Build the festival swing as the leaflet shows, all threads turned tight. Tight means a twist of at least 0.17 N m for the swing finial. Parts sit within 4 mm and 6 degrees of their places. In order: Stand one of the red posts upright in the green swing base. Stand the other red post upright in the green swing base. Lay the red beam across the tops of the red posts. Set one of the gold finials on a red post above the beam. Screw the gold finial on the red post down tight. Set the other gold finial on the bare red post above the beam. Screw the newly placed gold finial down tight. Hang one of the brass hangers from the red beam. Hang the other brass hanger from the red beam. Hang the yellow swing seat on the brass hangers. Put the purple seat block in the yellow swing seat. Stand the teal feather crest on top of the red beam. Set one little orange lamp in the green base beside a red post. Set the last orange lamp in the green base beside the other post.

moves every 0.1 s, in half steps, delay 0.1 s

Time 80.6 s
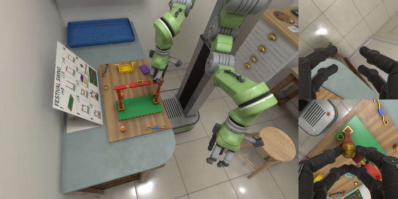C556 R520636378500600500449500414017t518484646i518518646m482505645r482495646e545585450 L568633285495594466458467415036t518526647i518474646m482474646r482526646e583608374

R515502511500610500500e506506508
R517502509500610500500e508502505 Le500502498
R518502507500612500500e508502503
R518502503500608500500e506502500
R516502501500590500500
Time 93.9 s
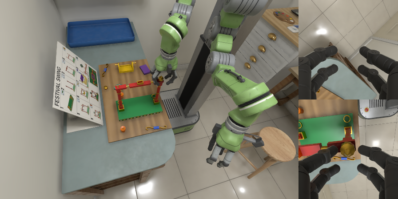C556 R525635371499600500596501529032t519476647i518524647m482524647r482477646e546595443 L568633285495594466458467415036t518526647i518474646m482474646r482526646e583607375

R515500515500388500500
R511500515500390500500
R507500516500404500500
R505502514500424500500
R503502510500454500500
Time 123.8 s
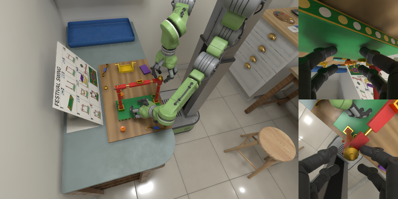C556 R526637379500600500415500552035t519476646i518527646m482523646r482477646e547585452 L496687363447567552430500428036t518526646i518474646m482474646r482526646e576621387

R497492512500496500500t500509497i500487496m500487496r500512496
R493492512500476500500t500496501i500502501m500506502r500493502
R491496509500452500500t500493502i500506502r500489503
R488498505500426500500t500493502i500506503
R486500503500408500500t500498501i500502501 Lt500500499
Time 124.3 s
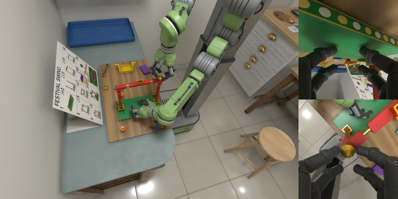C556 R525636381500600500406500535028t519478646i518522646m482519646r482481646e547586453 L496687363447567552430500428036t518526647i518474647m482474646r482526646e576621387

R484500501500400500500m500502500
R484500497500398500500t500501500
R486500495500398500500
R488500493500400500500
R492502493500416500500
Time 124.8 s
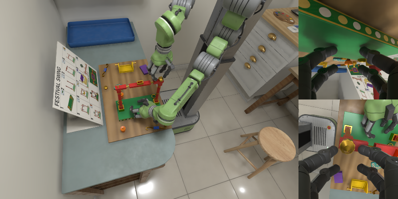C556 R521636380500600500416500446032t519476647i518524647m482524647r482477646e545590451 L496687363447567552430500428036t518526646i518474647m482474646r482526646e576621387

R494502494500438500500
R498502498500466500500 Li500498501
hold
hold
hold
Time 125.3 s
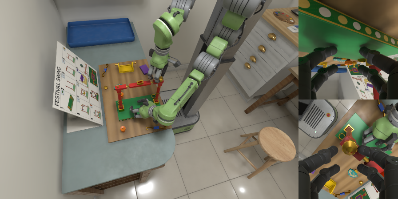C556 R519636379500600501450500413032t519476647i518524647m482524646r482477646e544592449 L496687363447567552430500428036t518526646i518474646m482474646r482526646e575621387

Lt500500501
R502500498 Li500498502
R504500494
R504498494
Lt500501500
hold
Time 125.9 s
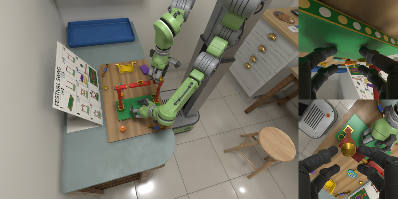C556 R520636378500600500450500413032t519476647i518524647m482524646r482477646e544591448 L496687363447567552430500428035t518525647i518474647m482474646r482526646e576621387

hold
R500500502t500506500i500494500m500495500r500504500
hold
Rt500506500i500494500m500495500r500504500
Rt500506500i500494500m500495500r500504500
Rt500501499i500499499m500495500r500504500
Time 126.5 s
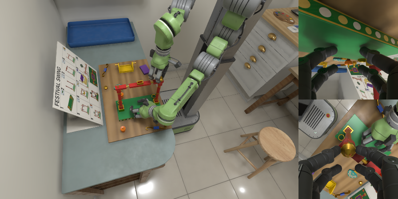C556 R520636378500600500450500413021t519482647i518519647m482519647r482481646e544591448 L496687363447567552430500428036t518526647i518474647m482474646r482526646e576621387

Rt500500499m500495500r500504500
Ri500499499m500495500r500504500
Ri500499500m500495500r500504500 Lt501500499
Rm500495500r500504500
Rm500495500r500505500
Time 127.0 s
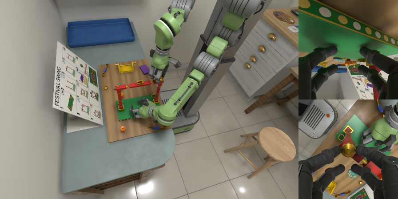C556 R520636378500600500450500413022t519481647i518519647m482511647r482486646e544591448 L496687363447567552430500428036t519526646i518474647m482474646r482526646e576621387

Rm500495500r500505500
Rm500495500r500505500
Rr500505500 Lt500500501
Rm500499500r500503500
Rt500510496i500484494m500486492r500514493 Li500498501
Rt500520491i500471486m500472483r500526484
Rt500527486i500463478m500464474r500534475
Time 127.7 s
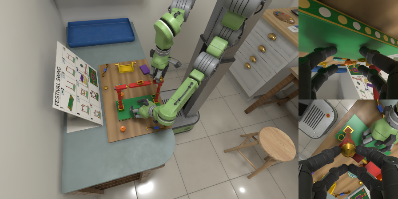C556 R520636378500600500450500413020t519482646i518518647m482505647r482493647e544591448 L496687362447567552430500428036t519526646i518474647m482474646r482526646e576621387

Rt500526487i500464479m500466475r500533476 Lt499501501
R500498502500504500500i500464480r500533477
R502500504500512500500m500466476
R502500504500516500500 Lt500501500
R502500504500518500500
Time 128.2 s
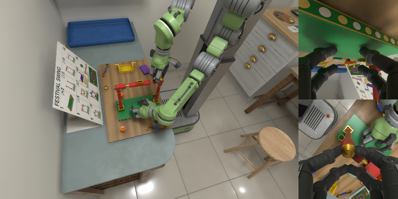C556 R520637378500600501446500416016t519484646i518517646m482504645r482495645e544591449 L496687363447567552430500428036t518526647i518474646m482474646r482526646e576621387

R500500504500514500500
hold
hold
R500500502500502500500 Lt501500499
hold
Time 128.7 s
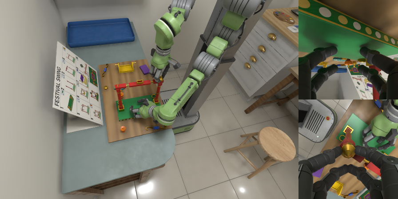C556 R520637378500600501439500421016t518484646i518517646m482504645r482495645e544590449 L496687363447567552430500428036t518526647i518474646m482474646r482526646e576621387

hold
R502500504500516500500
R502500504500532500500
R504500506500538500500 Li500500501m500501500r500499500
R504500506500536500500 Lt500497500i500506499m500507499r500494499
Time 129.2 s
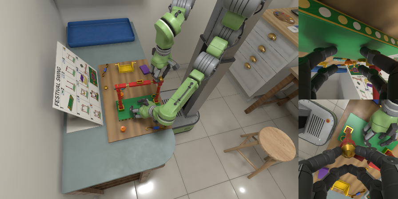C556 R521637379500600501428500431017t518484646i518517646m482504645r482495645e545590450 L496687363447567552430500428036t519526646i518474646m482474646r482526646e576621387

R502500504500522500500 Lt500494499i500510498m500510498r500490498
Lr500492498
Li500507499m500502499r500498499
Lt500499500i500503500m500497500r500503500
Lt500501501i500500501m500495501r500505501
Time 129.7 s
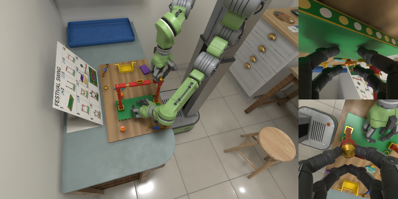C556 R521636379500600501420501440017t517484646i518517646m482504645r482495645e545589450 L496687363447567552430500428028t518522645i518478645m482483645r482518645e576622387

R498500500500494500500i499464480 Lt500502501i500499501m500495501r500505501
R498502500500486500500i499464480
R498504500498482500500i499464480 Lt500503501i500498501m500497501
R498504500500482500500i498464480 Lr500502501
R498504500500488500500i498464480
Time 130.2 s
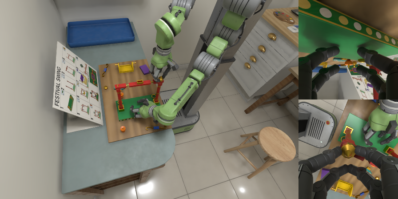C556 R521637379500600500427500431016t518484646i518517646m482504645r482495645e545589450 L496687363446567552430500428028t518522646i518478645m482477646r482523646e576622387

Ri498464480
Ri498464480 Lm500499500
Ri498464480 Li500497501
Rt500519491i498472487m500473483r500526484
Rt500507498i499490497m500490496r500510496
Rt500499500i500501500m500501500r500499500
Rt500499500
Rt500499499i500501499m500501499r500499499
Rt500498500i500502500m500501500r500499500
